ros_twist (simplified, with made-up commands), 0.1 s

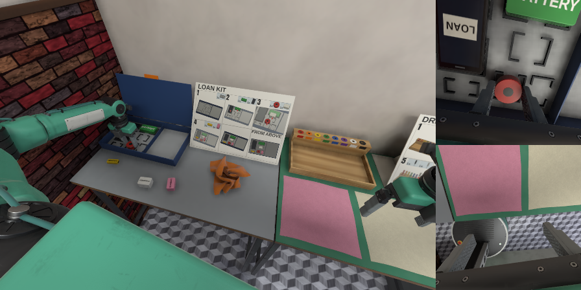R 452 -273 233, 1 0 -100, 22 -98 0, 110. L 517 661 28, 0 0 -100, 12 -99 0, 42. Base. Head 24 46. Camera 128 33 659, 63 28 -73, 40 -92 0

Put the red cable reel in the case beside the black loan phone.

right_twist: {linear: {x: 0.000, y: 0.000, z: 0.000}, angular: {x: 0.00, y: 0.00, z: 0.00}}
right_gripper: {position: 0.110}
left_twist: {linear: {x: 0.000, y: 0.000, z: 0.000}, angular: {x: 0.00, y: 0.00, z: 0.00}}
left_gripper: {position: 0.055}
cmd_vel: {linear: {x: 0.000, y: 0.000}, angular: {z: 0.00}}
head: {pan: 0.00, tilt: 0.00}
